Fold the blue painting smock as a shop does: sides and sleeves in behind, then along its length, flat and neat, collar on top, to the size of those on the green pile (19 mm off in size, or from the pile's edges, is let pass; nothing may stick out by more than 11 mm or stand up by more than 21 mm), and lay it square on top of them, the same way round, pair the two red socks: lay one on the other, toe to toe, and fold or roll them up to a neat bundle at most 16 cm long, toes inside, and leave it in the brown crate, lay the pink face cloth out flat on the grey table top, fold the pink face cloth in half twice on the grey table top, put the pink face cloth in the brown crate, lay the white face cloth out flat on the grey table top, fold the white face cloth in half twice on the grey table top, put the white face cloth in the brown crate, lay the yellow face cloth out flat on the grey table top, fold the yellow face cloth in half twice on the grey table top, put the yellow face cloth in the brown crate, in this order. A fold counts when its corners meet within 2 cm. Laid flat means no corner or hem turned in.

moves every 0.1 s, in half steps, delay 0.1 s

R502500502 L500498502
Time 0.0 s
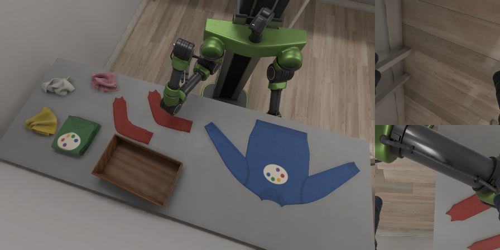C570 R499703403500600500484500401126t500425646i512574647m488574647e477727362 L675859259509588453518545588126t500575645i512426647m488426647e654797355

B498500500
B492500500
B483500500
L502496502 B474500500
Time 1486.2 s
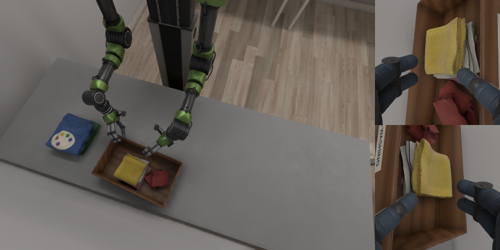C570 R412721310531549418484418445045t500468645i512530647m488530647e413671429 L451721293423549459524582552045t500531646i512470647m488470646e516671389

R501500496502500498500 L497500495502502498500t500508500i500492500m500491500
R500500486506500499500 L490500486507504497500t500517500i500483500m500483500
R500502478509500497500 L485500479509506495500t500524500i500476500m500476500
R500502476509500497500 L484500477509508495500t500523500i500476500m500477500
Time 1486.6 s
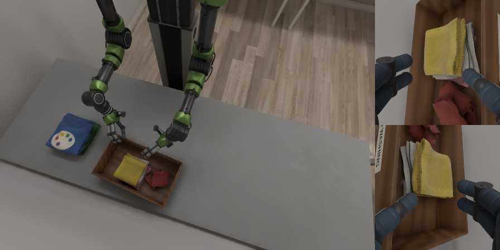C570 R413721308531550419483419443045t500468645i512530647m488530647e413671428 L450721292423550461525581554065t500542646i512460647m488460647e516670387

R500502478509500497500 L485500479507508495500m500484500
R499500480509500497500 L485500479507508495500
R499500482509500497500 L487498482509506495500
R499500480509500497500 L485498479509506495500
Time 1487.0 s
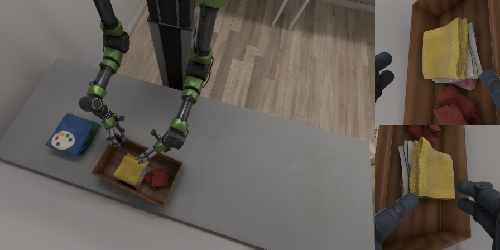C570 R412722304532554423482423438045t500468645i512530647m488530647e411671420 L447722287422555468531576557103t500560646i512440647m488441647e512668376

R499500480509500497500 L485500479509506495500
R500500478509500497500 L485500479507508495500
R500502478509500497500 L485500479507508495500
R500500478509500497500 L485498479509508495500
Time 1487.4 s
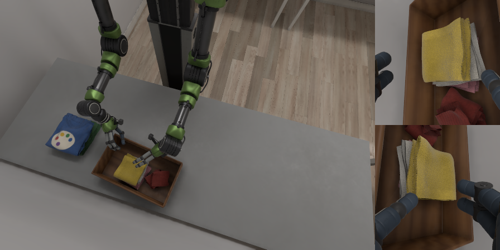C570 R412722300533558425481427435045t500468645i512530647m488530647e410670415 L445722284423558474535573559103t500561646i512440647m488440647e510666370

R501502480509500497500 L485498479509508495500
R501500480509500497500 L485500481509506493500
R501504480509500497500 L485504483507506493500
R499504480511500498500 L482508485507506493500
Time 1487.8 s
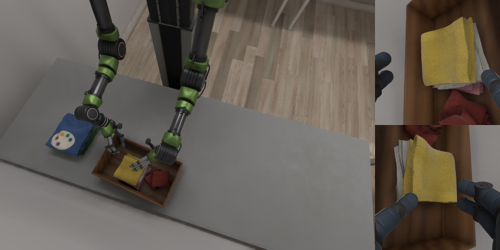C570 R412723296534561428479431431045t500468645i512530647m488530647e409669409 L442722280424562480540569561103t500561646i512440647m488440647e507663362

R500504478511500498500 L482510485507506495500
R499504480513500496500 L483510483507506495500
R499504480513500496500 L485510483507506495500
R499504480513500496500 L484508485507506495500
